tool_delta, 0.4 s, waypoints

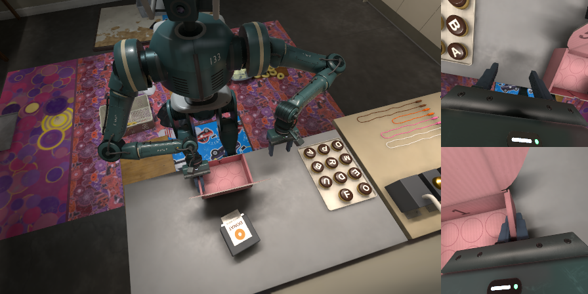R -106 906 286, 16 75 -65, -97 -1 -24, 9. L 231 795 413, 7 97 -22, -96 1 -26, 66. Base. Camera 946, -2 88 48, 100 2 0

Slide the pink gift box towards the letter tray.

R500500500500500500492 L500500500 B503567492
